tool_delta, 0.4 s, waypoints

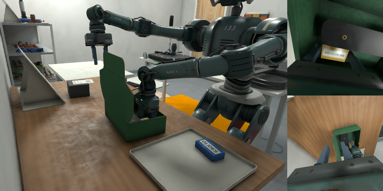R -184 159 865, 12 97 -23, 89 0 46, 37. L 22 377 712, 1 100 1, -47 -1 88, 86. Base. Camera 399, 1 34 94, 100 -3 0

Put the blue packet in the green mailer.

R500500500 L497494414500500500509 B500500500
